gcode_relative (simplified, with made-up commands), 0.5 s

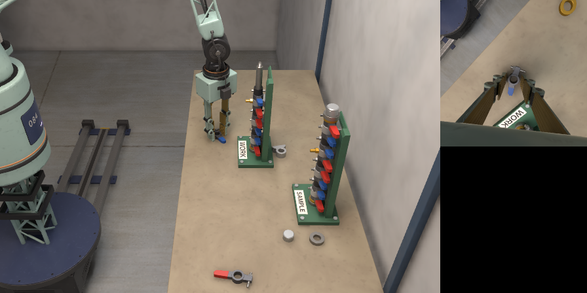R 747 93 26, 0 0 -100, 79 62 0, 43. Base. Camera 777 -1170 977, -1 78 -63, 100 1 -1

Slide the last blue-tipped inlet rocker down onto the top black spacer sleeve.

G91 G1 X-0.2 Y-1.0 Z30.3 A0.0 B0.3 C5.3 S82.8
